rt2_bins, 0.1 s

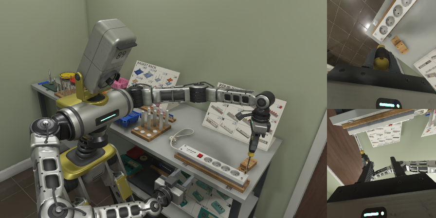R 426 105 145, 1 100 0, -100 1 -1, 50. L 581 381 220, 0 0 -100, -42 91 0, 33. Base. Camera 774 -537 793, -53 72 -45, 79 61 5

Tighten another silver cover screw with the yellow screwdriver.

0 128 128 128 128 128 128 138 128 128 128 128 128 163 202 128 128 128
